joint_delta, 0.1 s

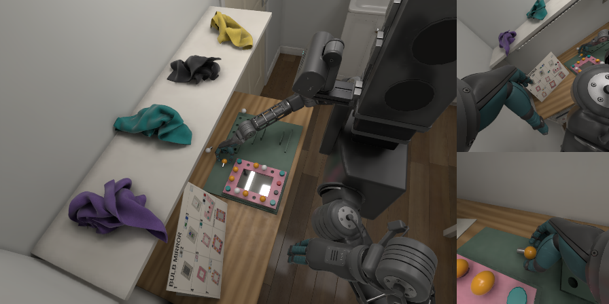R joints 35 38 -64 86 41 -29 57, 568 -91 34, -2 53 -85, 100 5 0, 41, tips 15 19 124, 23 75 125, 7 75 125, -10 40 66. L joints 112 134 -24 138 142 -114 23, 72 374 574, 0 0 -100, -100 0 0, 96, tips 15 12 123, 21 -106 124, 4 -106 125, -13 -107 122. Torso joints 661. Base. Camera 159 537 1250, 28 -47 -84, -93 -36 -11

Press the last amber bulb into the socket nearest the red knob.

R500500500500500500500492t500503500i500497500m500495500r500500500
